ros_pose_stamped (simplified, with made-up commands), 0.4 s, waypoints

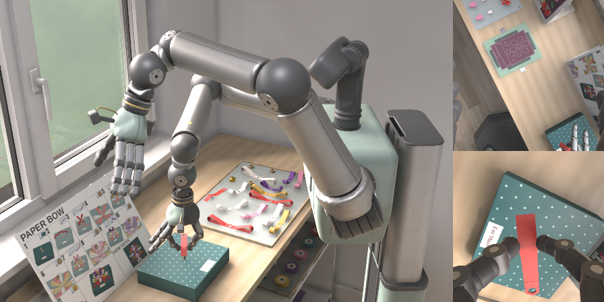R 468 -81 163, 3 -2 -100, 100 6 2, 14, tips 0 -17 145, 23 92 138, 0 15 147, -23 92 138. L 589 197 550, 37 23 -90, 52 -85 0, 126, tips 0 76 145, 23 -74 147, 0 -74 147, -23 -74 147. Base. Camera 339 1317 1167, 0 -89 -45, -100 0 -1
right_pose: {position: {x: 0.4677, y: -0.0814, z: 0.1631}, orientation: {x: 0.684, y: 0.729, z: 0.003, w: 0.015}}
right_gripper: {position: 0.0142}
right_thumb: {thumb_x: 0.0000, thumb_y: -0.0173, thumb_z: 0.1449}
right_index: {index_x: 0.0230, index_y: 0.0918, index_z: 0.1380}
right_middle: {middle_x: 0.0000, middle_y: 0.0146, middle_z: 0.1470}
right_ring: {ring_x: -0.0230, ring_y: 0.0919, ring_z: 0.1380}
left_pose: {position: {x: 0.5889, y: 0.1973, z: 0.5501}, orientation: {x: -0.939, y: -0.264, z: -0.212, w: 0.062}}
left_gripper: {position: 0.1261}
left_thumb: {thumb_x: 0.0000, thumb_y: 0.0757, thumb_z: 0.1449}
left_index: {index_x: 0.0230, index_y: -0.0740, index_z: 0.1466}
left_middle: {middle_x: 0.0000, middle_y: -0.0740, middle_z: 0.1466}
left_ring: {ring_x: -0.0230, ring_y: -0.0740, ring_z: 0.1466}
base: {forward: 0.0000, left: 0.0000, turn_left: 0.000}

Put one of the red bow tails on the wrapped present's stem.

right_pose: {position: {x: 0.4708, y: -0.0912, z: 0.1546}, orientation: {x: 0.683, y: 0.729, z: -0.003, w: 0.043}}
right_gripper: {position: 0.0005}
right_thumb: {thumb_x: 0.0000, thumb_y: -0.0132, thumb_z: 0.1436}
right_index: {index_x: 0.0230, index_y: 0.0965, index_z: 0.1340}
right_middle: {middle_x: 0.0000, middle_y: 0.0076, middle_z: 0.1440}
right_ring: {ring_x: -0.0230, ring_y: 0.0965, ring_z: 0.1340}
left_pose: {position: {x: 0.5891, y: 0.1975, z: 0.5503}, orientation: {x: -0.939, y: -0.264, z: -0.212, w: 0.062}}
base: {forward: -0.0001, left: 0.0000, turn_left: 0.000}
